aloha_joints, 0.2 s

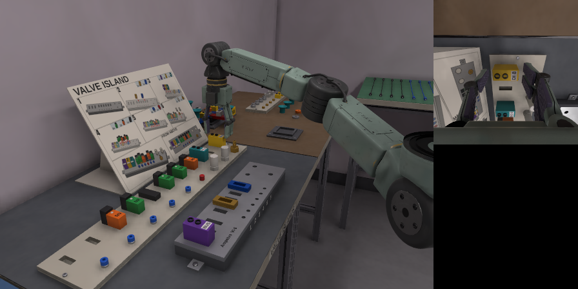R joints 55 104 -85 44 -83 103 81, 795 -355 65, 0 0 -100, -100 0 0, 67. Torso joints 576. Base. Camera 333 535 425, 43 -82 -38, -89 -46 -2
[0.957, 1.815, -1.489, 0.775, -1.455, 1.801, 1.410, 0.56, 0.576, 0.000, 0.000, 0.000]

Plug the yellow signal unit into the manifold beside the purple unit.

[0.978, 1.789, -1.495, 0.819, -1.460, 1.773, 1.430, 0.53, 0.576, 0.000, 0.000, 0.000]
